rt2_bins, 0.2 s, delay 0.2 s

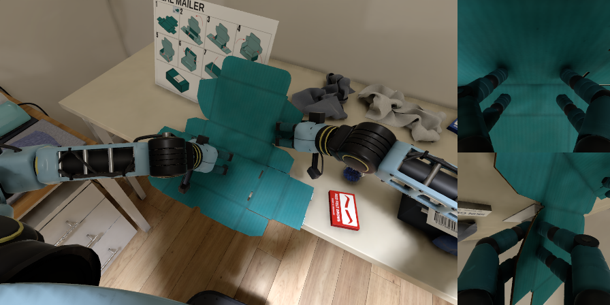R 545 32 881, 52 65 -56, -64 73 25, 0, tips 19 -6 130, 19 10 129, -19 10 129, -19 -7 128. L 460 190 811, 66 -11 -74, 16 99 0, 60, tips 18 38 131, 19 -38 131, -19 -38 131, -19 38 131. Base. Head 20 52. Camera 122 26 1303, 58 21 -79, 34 -94 0

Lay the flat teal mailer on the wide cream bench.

0 128 128 128 128 128 128 255 128 128 128 128 128 128 128 128 128 128 128 128 128 128 127 128 128 128 119 128 128 128 128 128 128 128 128 128 128 128 128 128 128 128 128 128
